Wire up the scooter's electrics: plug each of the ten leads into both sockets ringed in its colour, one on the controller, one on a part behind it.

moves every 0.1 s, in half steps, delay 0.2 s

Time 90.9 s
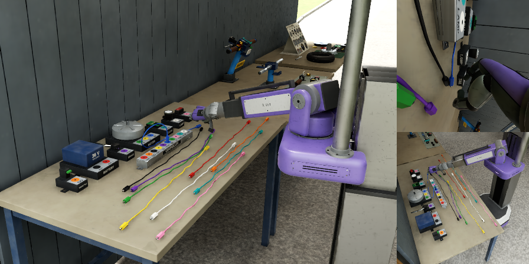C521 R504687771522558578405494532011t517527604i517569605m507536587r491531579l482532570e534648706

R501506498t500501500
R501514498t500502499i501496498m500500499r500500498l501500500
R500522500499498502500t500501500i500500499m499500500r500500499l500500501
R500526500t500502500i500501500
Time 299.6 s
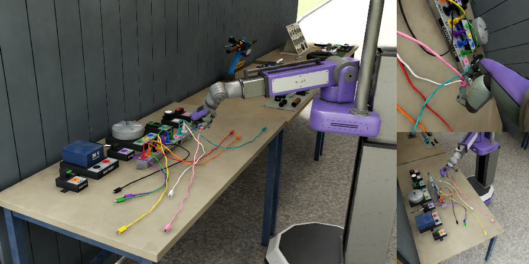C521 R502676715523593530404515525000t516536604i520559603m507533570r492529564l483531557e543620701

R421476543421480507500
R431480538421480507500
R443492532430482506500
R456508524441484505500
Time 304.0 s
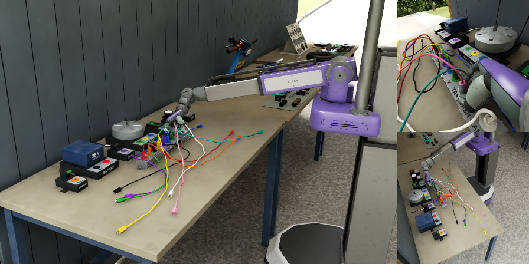C521 R473689726525571435403514478000t520536605i519558602m509530565r492529564l483531556e510646761

R503494500
R503488500497500500500
R503488500
hold
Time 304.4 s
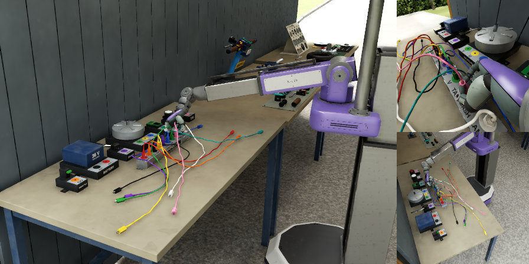C521 R473689726526572435404515478000t519536605i519558603m509530565r492529564l483531556e511645760

hold
hold
R503498500
R503494500498500499500
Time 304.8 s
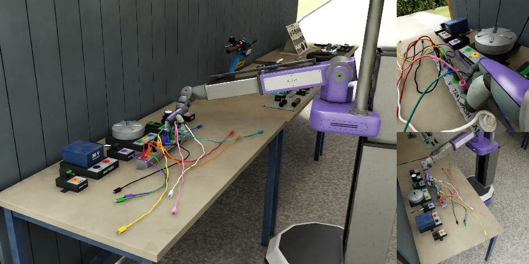C521 R473687726525571435403514478000t519536605i519558603m508531567r492529564l483531556e511644760

R503492500
R503490500500500500500
R502490501t503527477i506477480
R502488501t502524481i505479484m499500500r500499498l500500499
R502488501t501520485i504483488m500499499r500499497l500500498
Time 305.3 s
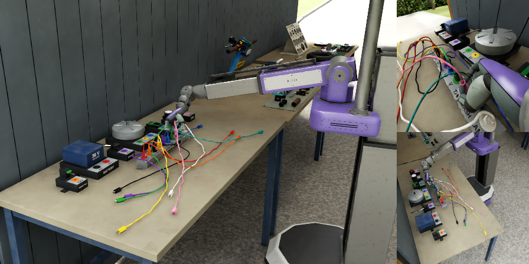C521 R473686726526571435404515478000t519536605i519558603m507532569r492529564l483531556e511643760

R503488500t500516489i503487492l500500499
R503490500t500515489r499500499
R503492500t500515490m500501501l501500502
hold
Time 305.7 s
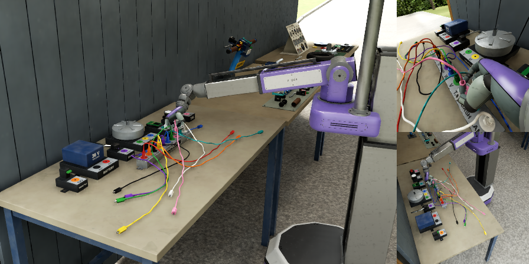C521 R473684726526571435404515478000t519536605i519558603m507532568r492528562l483531554e511641760

hold
hold
hold
hold
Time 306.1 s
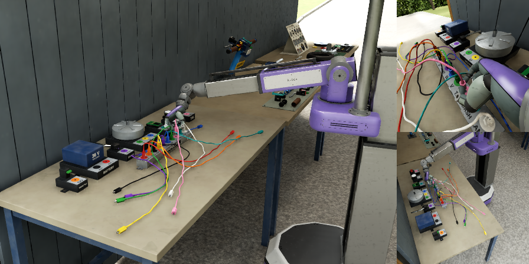C521 R473684725526571435404515478000t519536605i519558603m507532569r492528563l483531555e511641760

hold
R504496501
hold
hold
hold
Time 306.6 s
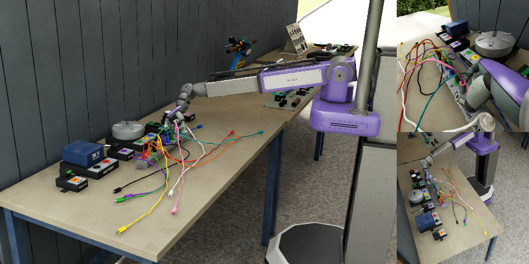C521 R474684726526571435404515478000t518535605i519558603m507532569r492528563l483531555e511640760

R502500501
R500504500503500502500
R499510502
R502512501503500502500
R502514501
R502510501
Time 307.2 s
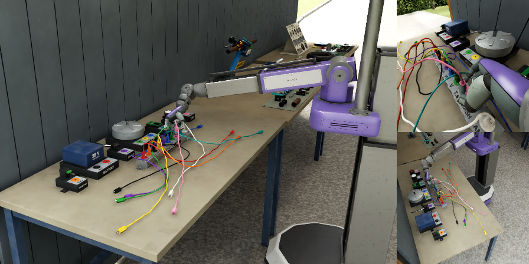C521 R473685726525572436403514478000t518535605i519558603m507532569r492528563l483531555e511641760

R503508502
Rt501517489i503486491r500501500
R503504502t502520487i504483489l501500502
R502506501t502523484i504481487
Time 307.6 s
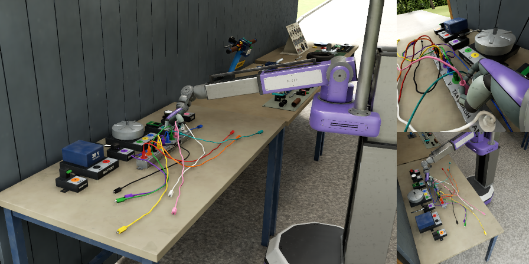C521 R473687726525573436403514479000t518536605i519558603m507532569r492528563l483531555e511643760

R500506500t502525481i505479484
R500506497t503527478i506478481
R502506497t503529476i506476479
R505508496499500502500
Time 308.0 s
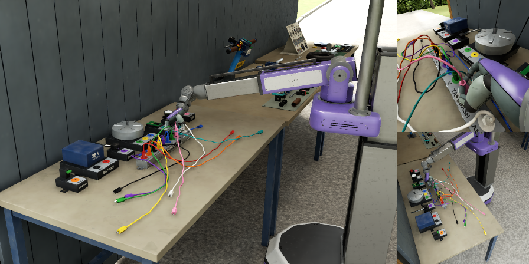C521 R473688726525573437403514479000t519535605i519558603m508532568r492529564l483531556e511643760

hold
Rt503529475
hold
hold
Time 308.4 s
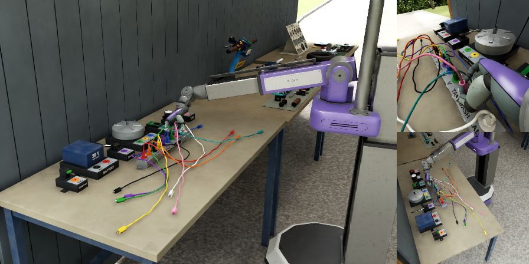C521 R473688726524574437403513479000t519536605i519558603m508532568r492529564l483531556e511644760

R504510498
R503516500
R504520498
R504524498
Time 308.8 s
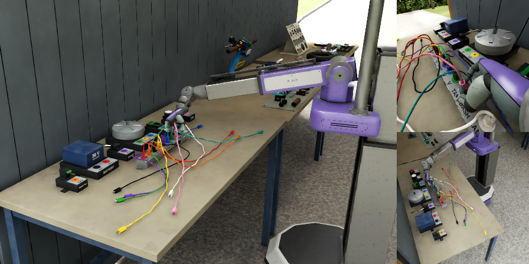C521 R473688726524574437403513479000t520536605i519558603m508531568r492529564l483531556e511644760

R504526498
R505526496
hold
R505524496
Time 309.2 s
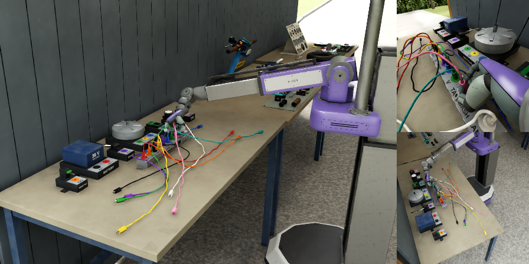C521 R473690726524574437403513479000t522536605i519557602m509531565r492529564l483531556e511645760

hold
hold
R504514498498500499500
R503506500
R503496500
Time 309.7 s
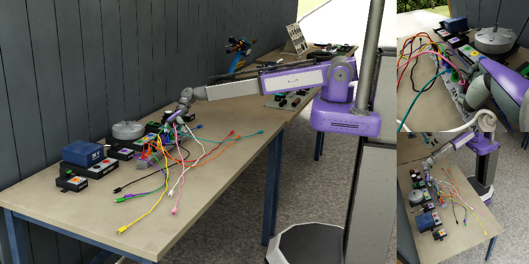C521 R473690726524574437403513479000t522536605i520557601m509530565r492529564l483531556e511645760

R503490500497500500500
R503490500
hold
R502494501
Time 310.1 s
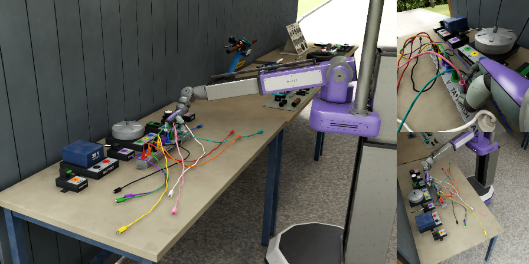C521 R473689726524575438403514478000t520536606i519558603m508531566r492529564l483531556e511644759

hold
Rt502529476l500500501
R502502501t501523483i504482486m499502507r500500502l500500502
R502508501500500500500t499506493i501497497m498503514r499500507l500500505
Rt497493499i498509502r499502512l500501512
Rt497490500i498511502l500501507
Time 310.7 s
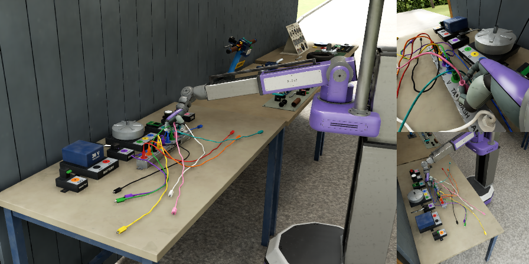C521 R473689726524574437403514478000t520536606i519558603m508531567r492529564l482531557e511644759

R500500503t497489501i498511502m498503518r500502506l500501504
R500494507t499495500i499505501m498504520r500501504l500501502
R491480518t500499499i500500501m498506521r500501504l500501505
R482466529t501501499i500499500m498509520r500500502
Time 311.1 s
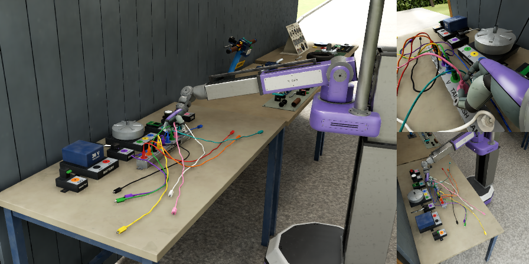C521 R473688727525575438403514479009t517527605i517569605m508532572r491531576l482531566e510643760

R473454545506502499500t501501499i500499500m498512518r500500499
R467444556515506497500m499506508r500500499
R468444561529512495500m500498498
R474456563542516492500m501495495
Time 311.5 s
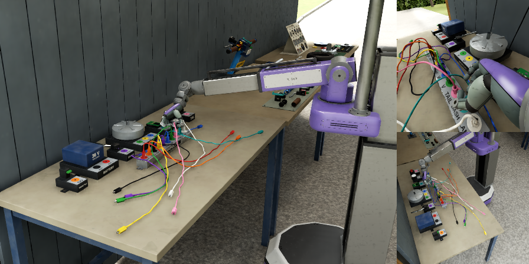C521 R469682732524576439403515479014t518526605i517569605m506540595r491532579l482532570e507637764

R487468566556522490500m501496492
R499478570567526488500
R513484568573528488500m500498495
R524488567575528487500
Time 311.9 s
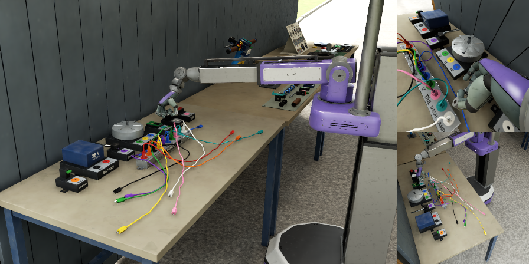C521 R463674746523588460403524496012t518526604i517569605m506538592r491532579l482532570e503622764

R541496562577528486500
R556502558577528486500
R571508555577528486500
R584514552577528486500
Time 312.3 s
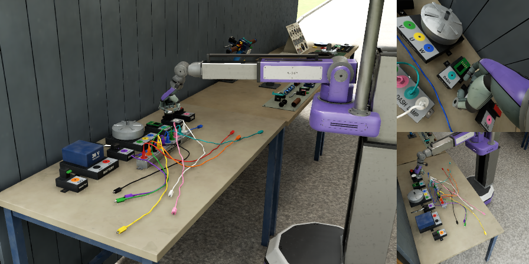C521 R467672762528596503408526528011t518526604i517569605m506536587r491532579l482532570e505615750

R591518545571526486500
R594522539567524486500
R591524529557520488500
R580524521545516491500
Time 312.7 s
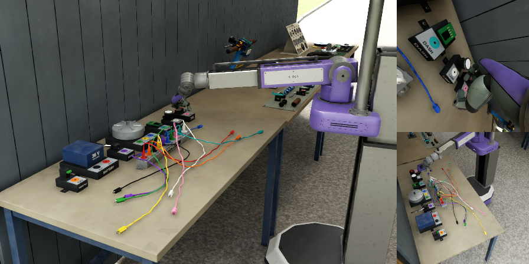C521 R483674774540581543418511556011t518526604i517569605m506536587r491532579l482532570e513625737

R564528512530510493500
R545530504516506495500
R524524501
R510514500503502500500
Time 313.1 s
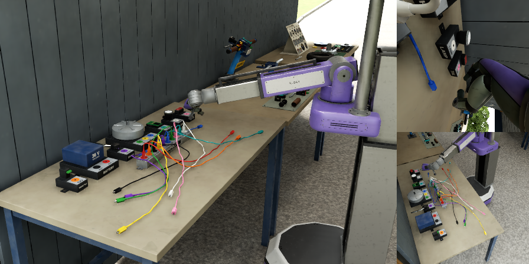C521 R499679780550561561425495566011t518526604i517569605m506536587r491532579l482532570e521640730

R504506501
hold
hold
hold
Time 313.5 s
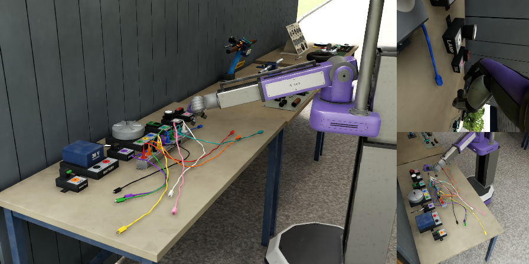C521 R502682780551559563426493567011t518526604i517569605m506536587r491532579l482532570e523645730

R503508500t500503500i501497499
R503520500t500503499m500500499r500499499
R502532501t501510497i502490496m500499497r500499496l501500498
R502538501498502499500t500501500i500499500m500501500r500500499l500500501
R503542502t500503499i500496498m500500499r500500499l501500500
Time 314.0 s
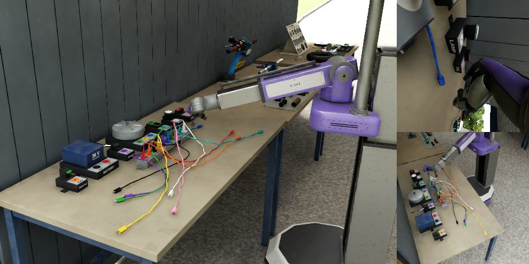C521 R503685780551559562426493567008t518528604i518567605m506536587r491532579l482532570e523647730

R503542502t499497502i499503502m500501502r500500501l500500502
R502540501500500500500
R502536501
R502526501t500499500
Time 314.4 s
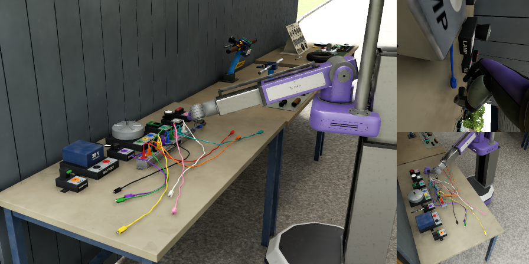C521 R503693780552559562427494568002t518532603i518563603m506536586r491531578l482532570e522654730

R502514501
R503506500r500500499
hold
R502504501t503499501
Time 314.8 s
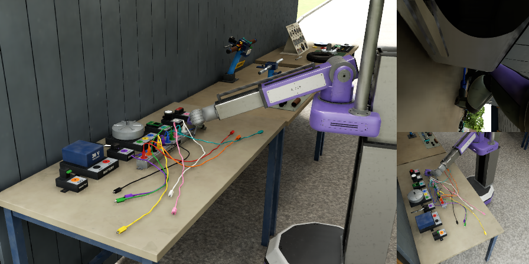C521 R503699780552558562427494568005t516530603i518565605m506537587r491531579l482532571e522659730

hold
Rt503501501i500498500
Rt503504501i501495499
Rt502504501
Ri501495499
Rt502503500i501495499
Rt502499500
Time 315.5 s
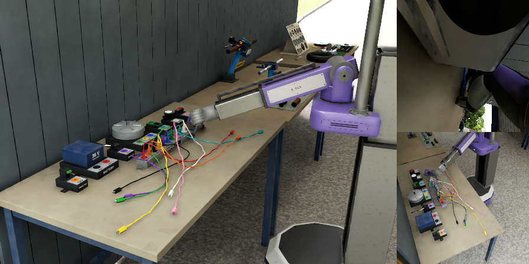C521 R503699780552559562427494568002t515532604i518563605m506537587r491531578l482532571e522659730

Rt502500499i500497498m500499499r500500499l500501500
R504504501t502503498i501495497m500498496r500499496l501500497
Rt502506497i501493496m500498496l502499496
R503502500m500498496r500499496l502499496
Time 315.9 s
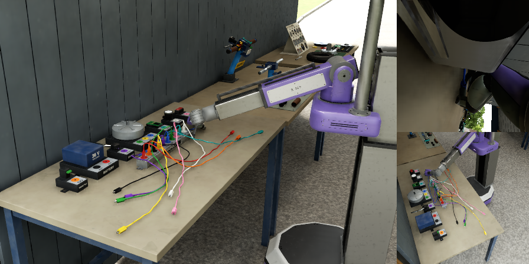C521 R502699780552559562427493568001t516533603i518562604m506536586r491531578l482532570e522659730

Rt502506498i501493497m500498496r500499496l502499496
Rm500498496r500499496l501499496
R502498501i501493497m500499496r500499496l501499496
R502490501m500499496r500499496l501499496
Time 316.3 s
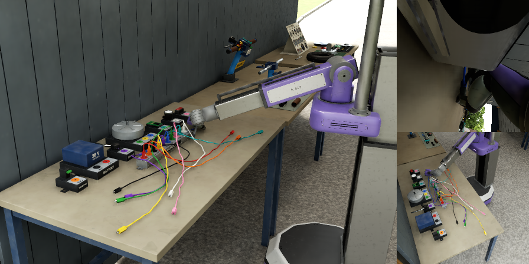C521 R503699780552559562427494568000t516535603i519561604m506533581r492530574l483531564e522659730

R503478500t502506497m500499496r500499496l501500497
R503470500t501504497i501496498m500499496r500499496
R503470500t500502498i500498499m500500496r500499496l500501499
R502482501r500500497
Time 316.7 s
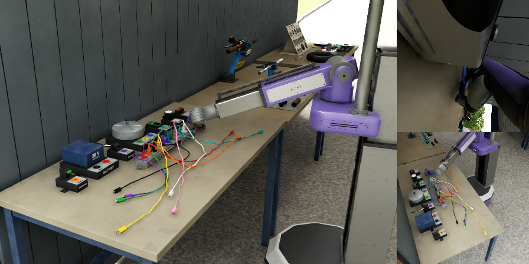C521 R503696780552559562427494568000t517534604i519560604m507532576r492529569l484530560e522657730

Rm500501500r500501498l500501501
R502498501l500501502
hold
Rt500503498i501496499m500500502l500500503
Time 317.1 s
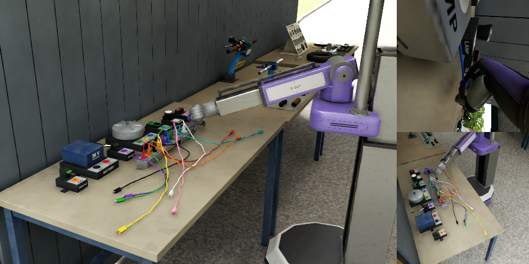C521 R503693780552559562427494568000t517535604i519561604m507533573r492529567l483531559e522654730

R502494501t500506496i501493497m500500501l500500502
R502486501t500509495i502490495m500500499r500500497l501500500
R498470499500502503500m500500497l501500498
R493454492497504508500t501510494i502490495m500500497r500500496
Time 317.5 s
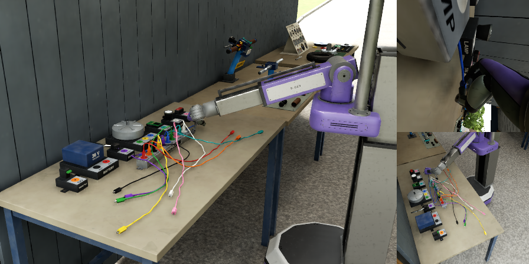C521 R503693780552559562427494568000t517535604i519560604m507533575r492529567l483531560e522654730

R481446483492508517500t501510494m500500497l501500499
R468442473489514527500
R449438461486522542500
R436436448480528553500
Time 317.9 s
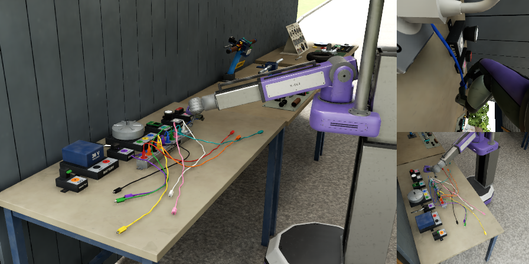C521 R500684777550565557431490571000t517535604i519559603m507533571r493529565l483531557e521646729

R425438440476532560500
R420444436474534563500t501512492i502490495r499500498
R417452434474536566500t501515490i502488493
R417462434474536566500t501516489i502486492
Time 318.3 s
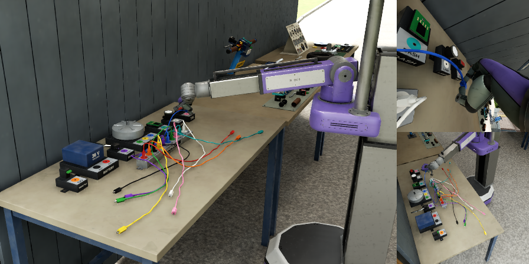C521 R485672765530588537453480586000t517535604i519559604m507533570r493529564l483531557e512630724

R416474433474534566500t502518487i501484490
R416486433473534568500t503519486i500483489
R417498434473534568500t504520485i502482488
R419506435473534568500
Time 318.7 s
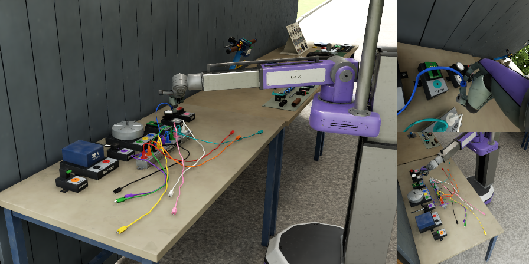C521 R466666749492598515486484598000t516536604i520559604m507533570r492529564l483531557e504619717

R425516440475532562500t504520484
R435524447479528554500
R452538461484520541500
R468550473488514529500
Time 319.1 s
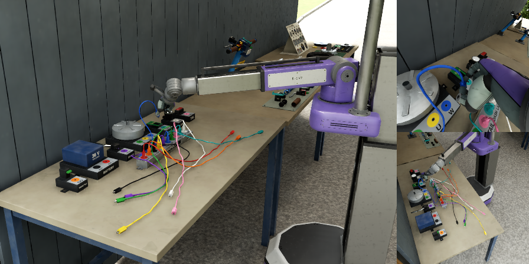C521 R448668735451587504513503599000t517536605i519559604m507533570r492529564l483531557e498622708

R484558485492508517500
R494554495497504508500t502517486i503486491m500500499l500500499
R502540501t501514489i502488494
R503522502t500510492i501492497
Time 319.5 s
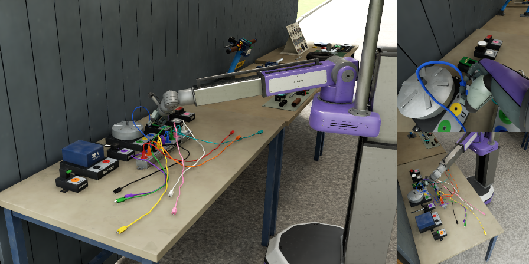C521 R441679729437577503521513597000t517536605i519559604m507533570r492529564l483531557e494633703

R503508502
hold
Ri502491495l501500501
hold
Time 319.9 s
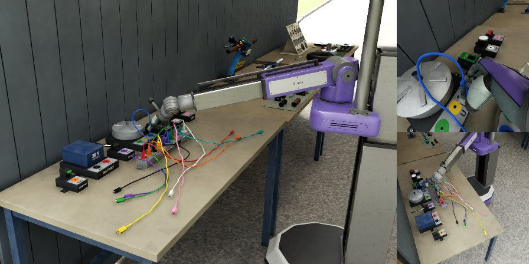C521 R440684729436577503521514597000t517536605i518560605m507533570r492529563l482531556e494638702

hold
hold
hold
R503498500500500497500
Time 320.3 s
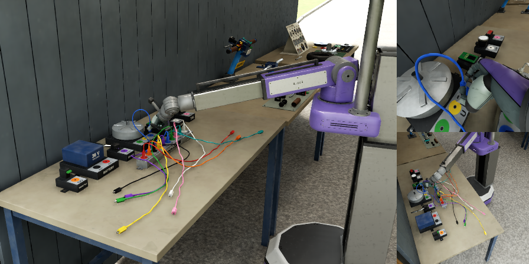C521 R441683729436577503521514597000t517536604i519560604m507533570r492529563l482531556e494638703

R503500500499500494500
R503504500498500493500
R504508501498500493500
R504510501
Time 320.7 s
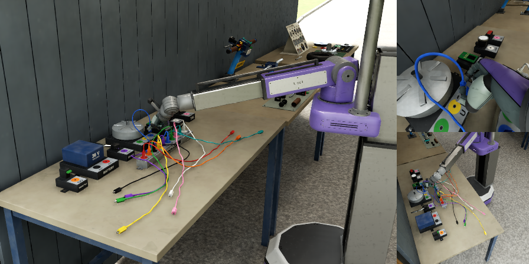C521 R441684729438579503521513597000t517536604i519560604m507533570r492529563l482531556e493638702

R503510500
R501506498
R501502498
R503502500t501511491
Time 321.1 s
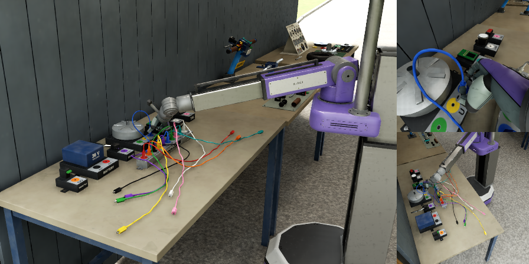C521 R441686729440580502522513597000t517536604i519560604m507533570r492529563l482531556e492639703

R503502502t501513490i502489494
R502504504t501515489i502487493
R501504506t501517487i502485492
R499504504t502519485i502484490
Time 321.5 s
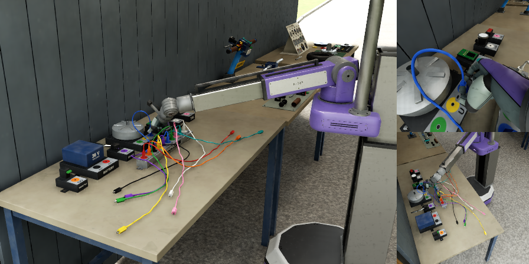C521 R441687729440580502522513597000t517536604i520559604m507533570r492529563l482531556e492640702

R499504502t502521484i502482489
hold
R500502500t502521483i504482489
hold
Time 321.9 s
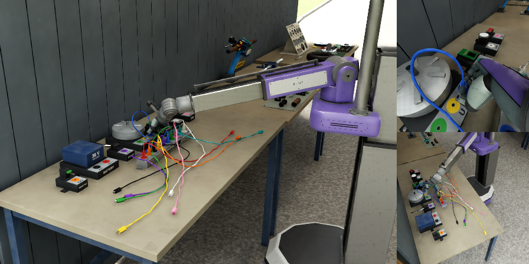C521 R441687729440580502522513597000t517536604i519559604m507533570r492529563l482531556e492640703

hold
hold
R502506501t503523479i505479485
R503512500t503526476i505477482
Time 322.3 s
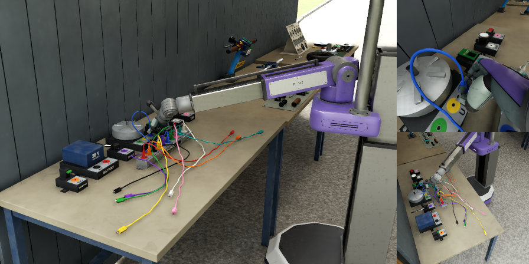C521 R441687729440580502522513597000t517536604i519559604m507533570r492529563l482531556e492640703

R502516501t503526475i506476481
R500520500i505477482
R498522499i505477483
R497520500
